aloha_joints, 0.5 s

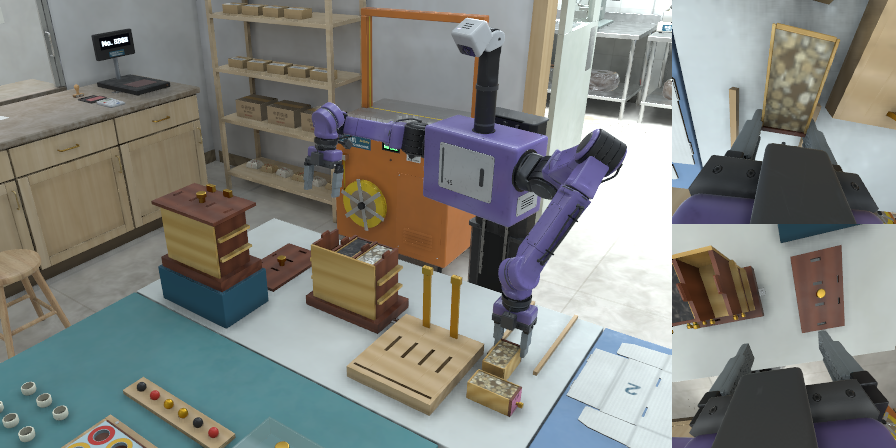R joints 102 64 101 113 -41 -123 82, 479 -256 278, 20 4 -98, 18 -98 0, 94. L joints 145 42 -4 110 114 45 -163, 437 398 36, 0 0 -100, 19 -98 0, 56. Torso joints 719. Base. Camera 1580 1065 1009, -59 -68 -44, -74 67 -3
[2.535, 0.731, -0.062, 1.924, 1.982, 0.791, -2.850, 0.60, 1.788, 1.116, 1.756, 1.969, -0.722, -2.138, 1.427, 1.00, 0.719, 0.000, 0.000, 0.000]

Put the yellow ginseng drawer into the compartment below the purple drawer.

[2.648, 0.730, -0.085, 1.951, 1.989, 0.880, -2.900, 0.49, 1.788, 1.117, 1.756, 1.969, -0.722, -2.138, 1.427, 1.00, 0.719, 0.000, 0.000, 0.000]
